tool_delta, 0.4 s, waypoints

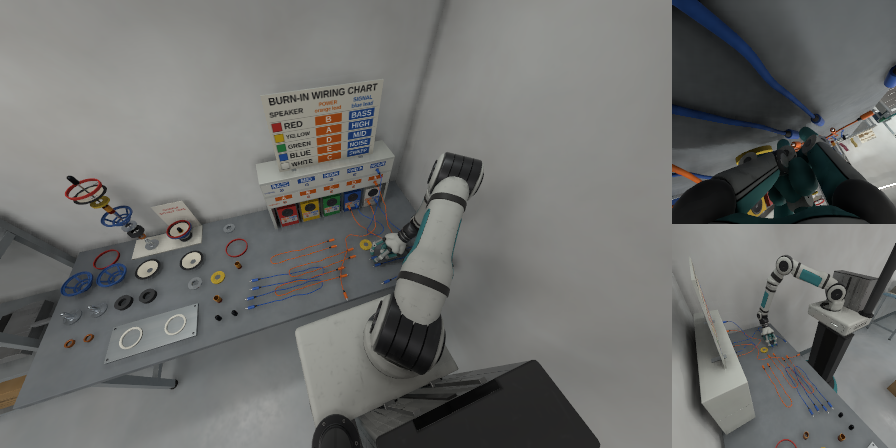R 194 916 507, -60 78 -19, -74 -63 -23, 46, tips 0 35 64, -15 13 83, 17 23 146, -17 23 146, 14 3 79. Base. Camera 919, 0 80 61, 100 0 0

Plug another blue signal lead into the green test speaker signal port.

R500500500500500500472t500497527i521485440m487482492r513483492l481502441 B500500500
